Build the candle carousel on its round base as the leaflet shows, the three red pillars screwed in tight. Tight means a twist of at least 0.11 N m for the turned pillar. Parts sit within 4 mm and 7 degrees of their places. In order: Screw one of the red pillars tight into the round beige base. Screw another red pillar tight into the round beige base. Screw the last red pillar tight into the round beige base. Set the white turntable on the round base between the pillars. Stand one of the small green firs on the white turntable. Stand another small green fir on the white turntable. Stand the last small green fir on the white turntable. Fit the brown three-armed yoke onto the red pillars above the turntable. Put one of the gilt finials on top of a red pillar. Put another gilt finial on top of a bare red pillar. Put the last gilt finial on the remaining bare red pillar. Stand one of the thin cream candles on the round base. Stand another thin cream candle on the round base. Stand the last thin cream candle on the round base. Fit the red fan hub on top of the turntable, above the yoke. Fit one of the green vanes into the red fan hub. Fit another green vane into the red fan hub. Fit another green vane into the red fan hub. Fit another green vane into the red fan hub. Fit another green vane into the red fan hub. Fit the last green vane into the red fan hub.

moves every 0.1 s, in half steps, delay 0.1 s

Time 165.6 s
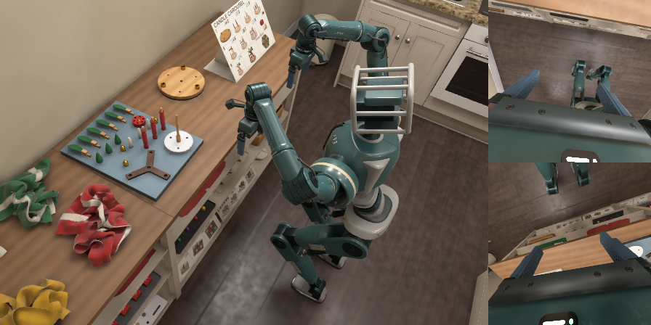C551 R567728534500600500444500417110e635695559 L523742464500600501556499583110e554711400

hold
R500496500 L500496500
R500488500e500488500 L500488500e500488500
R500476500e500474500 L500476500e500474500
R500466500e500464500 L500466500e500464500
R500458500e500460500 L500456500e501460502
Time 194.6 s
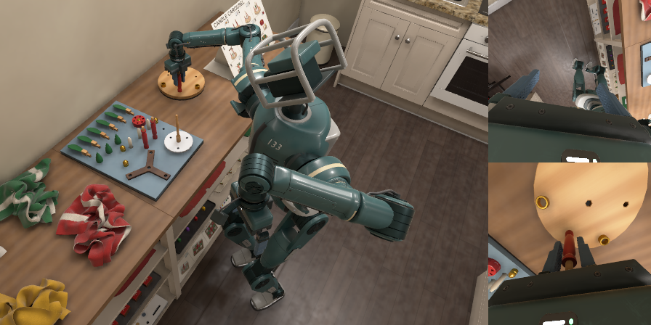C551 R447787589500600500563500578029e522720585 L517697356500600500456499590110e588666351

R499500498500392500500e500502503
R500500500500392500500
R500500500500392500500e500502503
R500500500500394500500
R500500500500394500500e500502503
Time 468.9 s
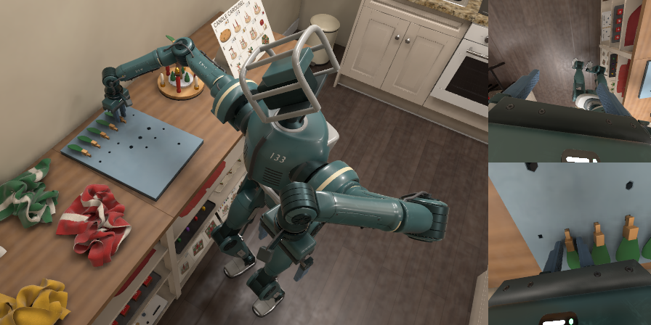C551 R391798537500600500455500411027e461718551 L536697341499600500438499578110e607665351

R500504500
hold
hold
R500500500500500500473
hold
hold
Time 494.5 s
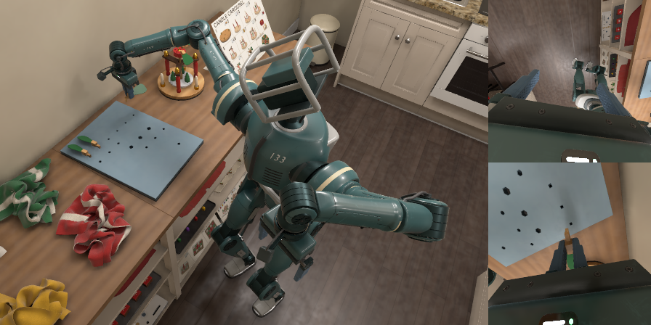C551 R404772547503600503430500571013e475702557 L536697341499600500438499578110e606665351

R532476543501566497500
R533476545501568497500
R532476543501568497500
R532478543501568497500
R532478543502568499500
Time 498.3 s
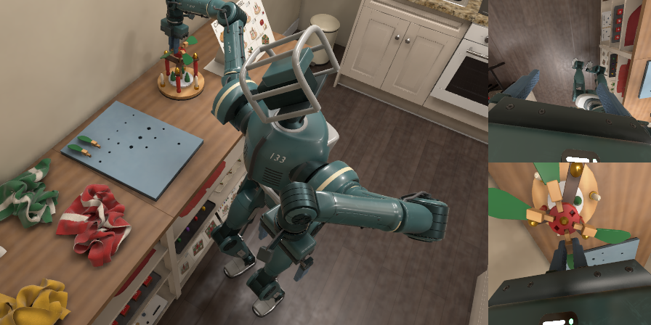C551 R442755600491599487585501448013e503684559 L536697341499600500438499578110e606666351

R499508498
hold
hold
R500500500500500500514
hold
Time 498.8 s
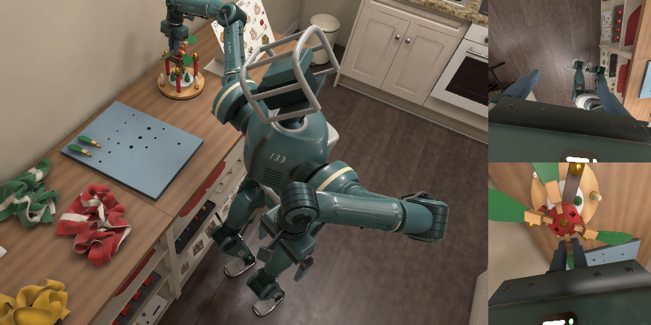C551 R442756600491599487585501448013e503685559 L536697341499600500438499578110e606666351

hold
hold
R501498502
hold
R500498500
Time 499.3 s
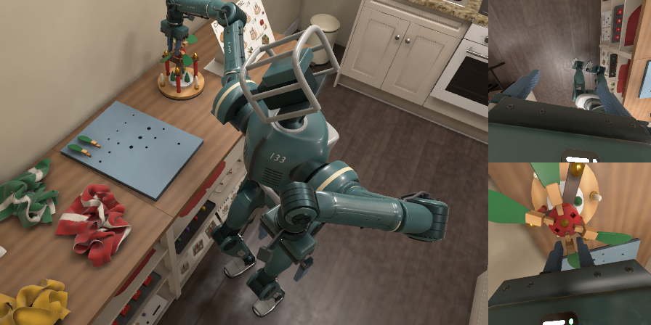C551 R442756600491599487585501448027e503685559 L536697341499600500438499578110e606666351

R499484498500496500500
R499464498500488500500
R493454488500468500500e498494496
R483456472502446499500e492496497
R473472459502434499500e486496498
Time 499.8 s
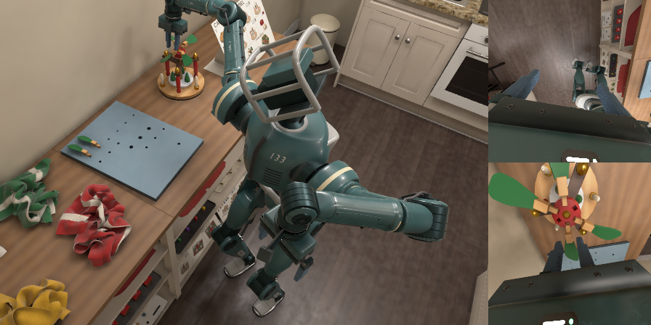C551 R441748598494599486593501464027e502683558 L536697341499600500438499578110e606666351

R467492449502432499500e481498497
R466508447502432499500e482504499
R466516447502432499500
R467520449502432499500
R467522449501432502500
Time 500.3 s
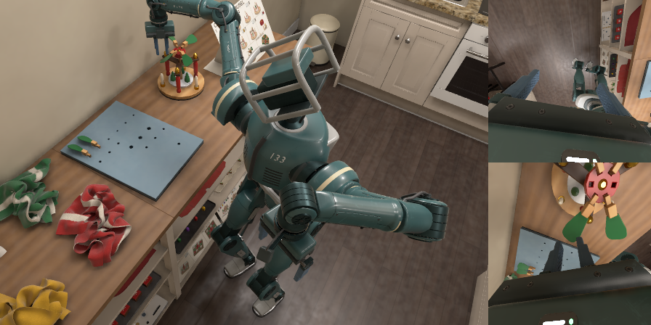C551 R432748584503599488596500529027e498684558 L536697341499600500438499578110e606666351

R465522450501432502500
R465522450501432502500
R466524452501432502500
R466524452501432502500
R466522452501432502500
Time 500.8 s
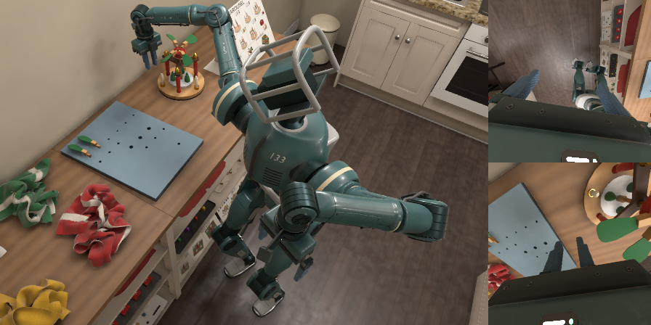C551 R422754570508599493558501582027e491687558 L536697341499600500438499578110e606666351

R466522452501432502500
R465524450501432502500
R465524450501432502500e470528502
R465522450499434503500
R465522450499434503500
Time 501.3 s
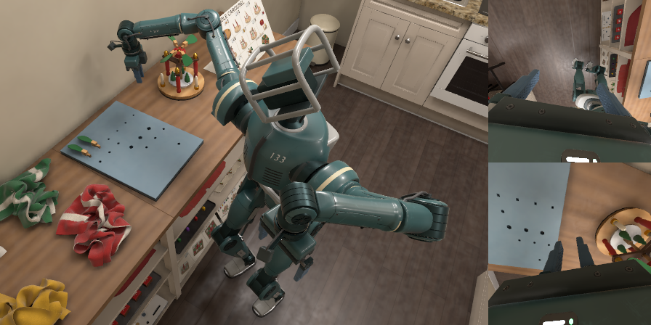C551 R412760556509600500495500600027e483693558 L536697341499600500438499578110e606665351

R463524451499432503500
R463524451499432503500
R463522451498432501500
R465522450498432501500
R465524450499432503500
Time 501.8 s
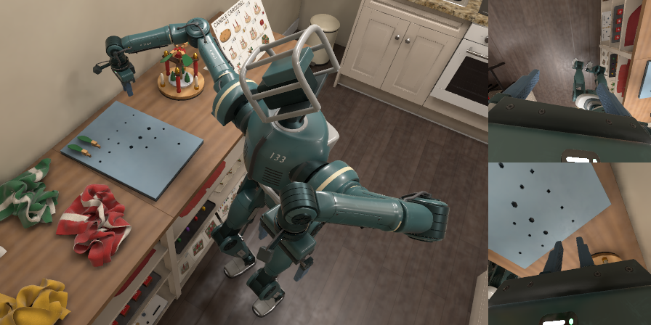C551 R402767543506600504435501576027e473700556 L536697341499600500438499578110e607665351

R464524448499432503500
R462522449498432501500
R462522449498432501500
R465524450498432501500
R464524448496432500500
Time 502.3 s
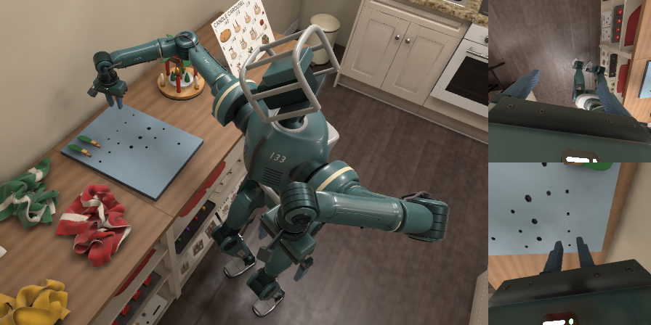C551 R392773528501600505402500521027e463712552 L536697341499600500438499578110e607665351

R462522449497432499500
R464522448498432501500
R464524448498432501500
R465524450497432499500
R465526450497432499500
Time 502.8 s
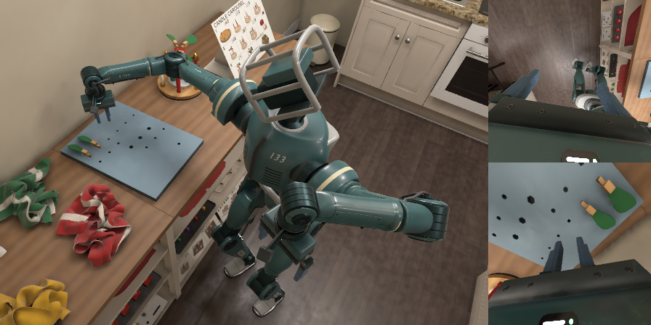C551 R382780514499600502410500457027e453727543 L536697341499600500438499578110e607665351

R465528450497430499500
R469534455499432498500
R474540461500438500500
R482536475500458500500
R494528492500482500500
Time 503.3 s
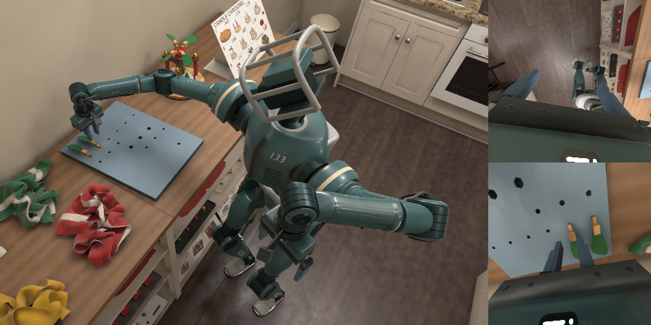C551 R374789502500600500451500413027e445737530 L536697341499600500438499578110e607665351

R500516500
hold
hold
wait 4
R500508500
R500516500
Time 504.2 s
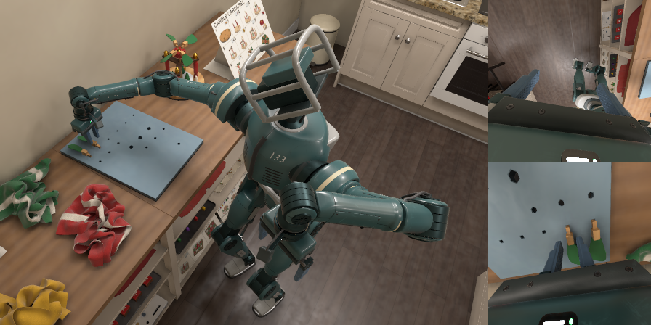C551 R374792501500600500455500411027e444738528 L536697341499600500438499578110e607665351

R499524498
R499528498
R500528500
R501522502
R500512500
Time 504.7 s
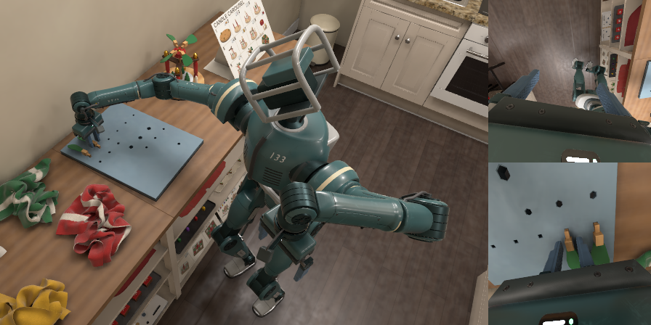C551 R374798501500600500455500411027e444740527 L536697341499600500438499578110e607665351

hold
hold
hold
R500500500498500501473
hold
hold
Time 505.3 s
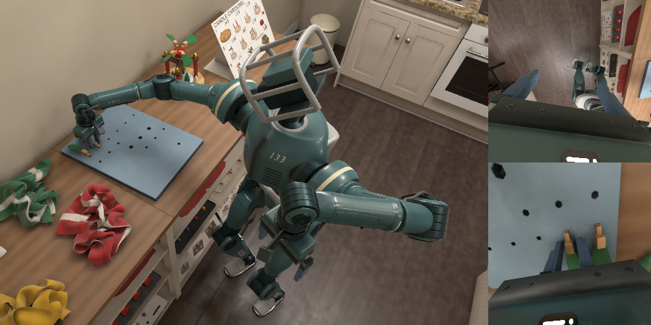C551 R374800501500600500455500411022e445741527 L536697341499600500438499578110e607665351

hold
hold
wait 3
R500486500
R500472500
R500456500500504500500
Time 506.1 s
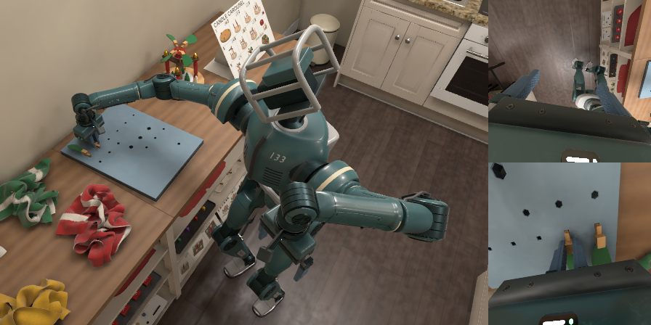C551 R374799501500600500455499411013e445740527 L536697341499600500438499578110e607665351

R501440502500510500500
R504422505500526500500
R509408511502542499500
R520406526502548499500
R531414541501550502500
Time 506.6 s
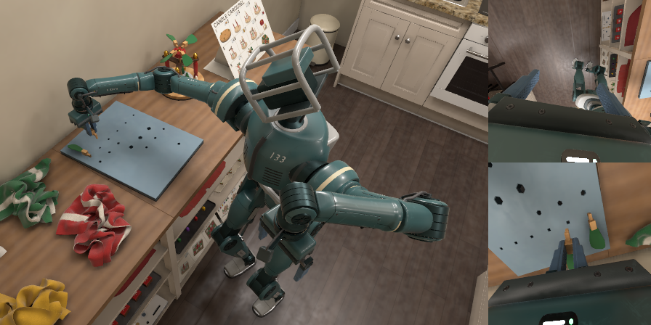C551 R375780502500600500439500421013e445734530 L536697341499600500438499578110e607665351

R544430555500550500500
R554448568500550500500
R557462575500550500500
R561472578499550498500
R563478579499550498500e575422556
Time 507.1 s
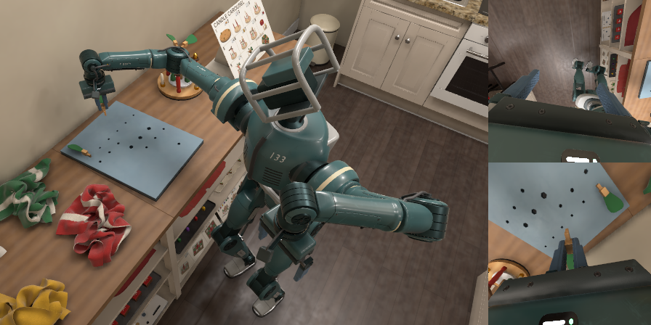C551 R387762519499600501409499459013e456721547 L536697341499600500438499578110e607665351

R563478579502550499500e577430545
R561478580502552499500e576434534
R561478580500550500500e575440526
R563476579500550500500e572450521
R563476579501550497500e571462517
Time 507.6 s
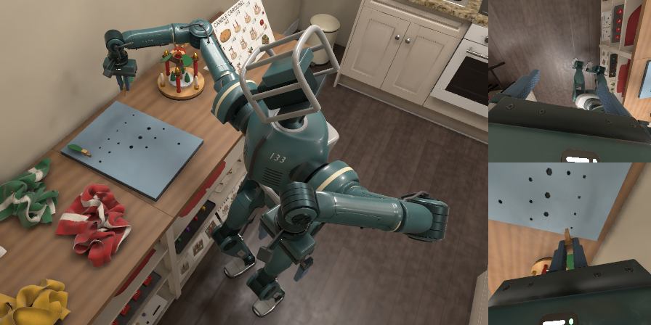C551 R404756541500600502400500506013e477701558 L536697341499600500438499578110e606666351

R561478580501550497500
R561478580502550499500
R561478580502550499500
R563478579502550499500
R563478579502550499500
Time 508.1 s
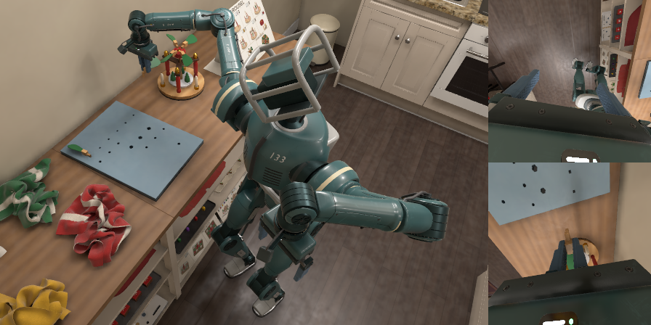C551 R422750563502600502415500552013e496692561 L536697341499600500438499578110e607665351

R561476580500550500500
R561476578499550498500
R561478578501550497500e534494498
R561480580502550499500e530498500
R563482579502550499500
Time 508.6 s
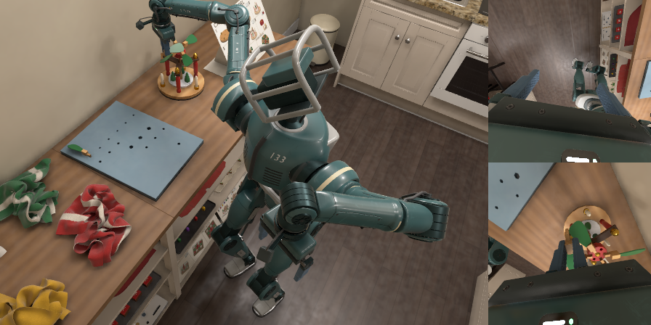C551 R439744585504600501449501586013e509688561 L536697341499600500438499578110e607665351

R563490579501550497500
R560506576501548497500
R546532559502544499500
R530552537502536499500
R513546519502520499500
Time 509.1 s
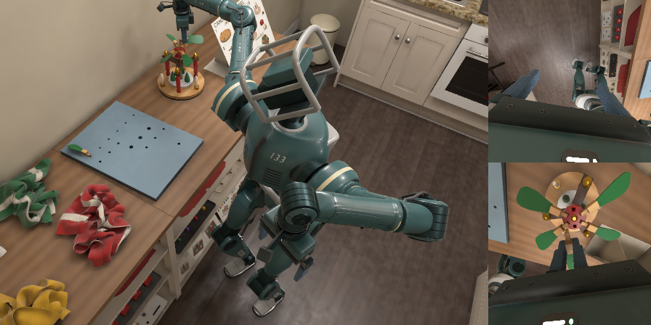C551 R455744605505600499494501600013e514689561 L536697341499600500438499578110e607665351

R502528504
R499512498
R500504500500500500500
R500500500
hold
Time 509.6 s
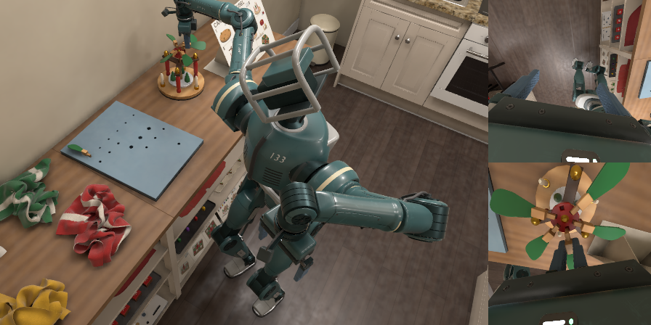C551 R457752608505600500503500600013e514691562 L536697341499600500438499578110e607665351

hold
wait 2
R500502500499500503500
R500506500501500506500
R502510499501500506500
R502512499
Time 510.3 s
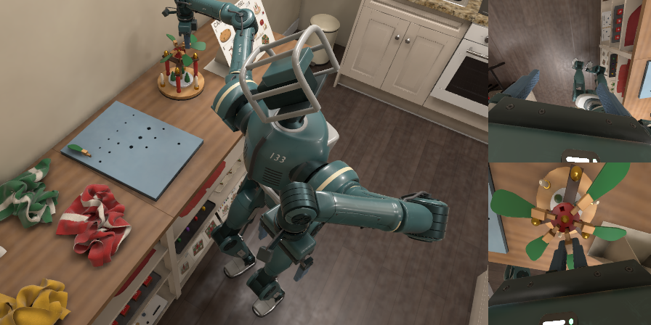C551 R457752608503600500503500600013e515692562 L536697341499600500438499578110e606665351

R500512500
R498512501
R500510500
R500510500
R500510500
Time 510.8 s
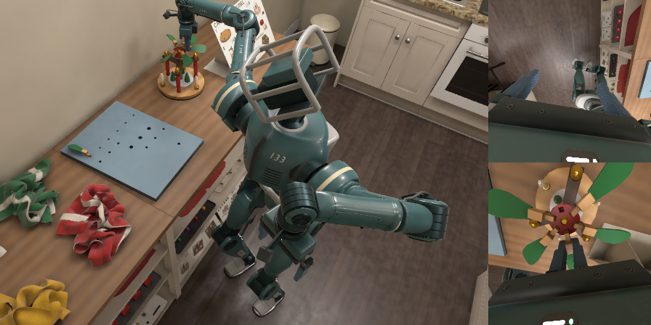C551 R457755608502600499503501600013e516693563 L536697341499600500438499578110e606665351

R500508500
R500504500
hold
hold
R500500500500500500514
